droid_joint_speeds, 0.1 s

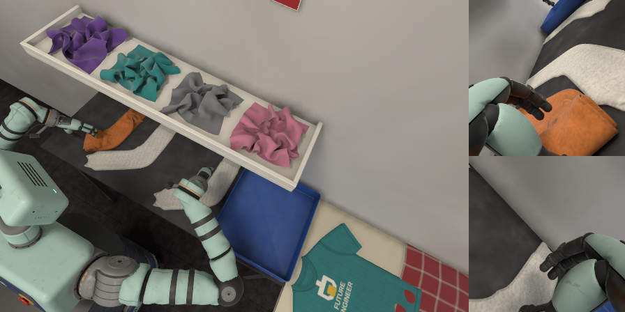R joints 54 84 -13 131 96 -101 88, 524 -279 902, 8 0 -100, 100 0 8, 43, tips 13 12 104, 18 67 105, 3 68 105. L joints 30 54 15 127 117 -96 11, 474 236 849, 13 -22 -97, -50 83 -26, 56, tips 13 -5 104, 18 -74 105, 3 -74 105. Torso joints 100. Base. Camera 230 -444 1776, 45 12 -89, 46 -88 12

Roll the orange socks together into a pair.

[0.01, 0.00, 0.00, 0.00, 0.00, 0.00, 0.01, 0.47, 0.000, 0.000, 0.000, 0.000, 0.000, 0.000, 0.000, 0.000, 0.000, -0.20, -0.32, 0.04, 0.01, -0.24, 0.04, -0.32, 0.33, 0.000, 0.000, 0.000, 0.000, 0.000, 0.000, 0.000, 0.000, 0.000, 0.000, 0.000, 0.000, 0.00]
